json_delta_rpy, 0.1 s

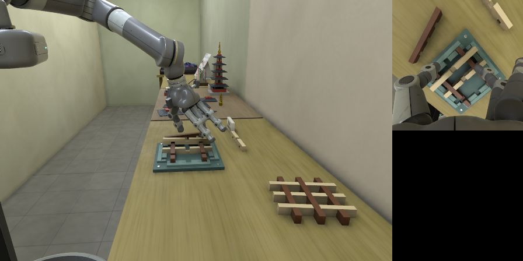R 584 49 83, 28 10 -95, 45 -89 4, 80, tips 0 -53 176, 30 124 157, 0 51 178, -30 120 161. Camera 275 -768 378, 36 88 -32, 93 -38 0

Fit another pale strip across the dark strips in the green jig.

{"arm": {"position": {"x": -1.0, "y": 0.7, "z": -0.1}, "rotation": {"roll": -0.7, "pitch": 1.2, "yaw": 3.9}, "ring": {"ring_x": 0.0, "ring_y": 1.1, "ring_z": -1.3}}}
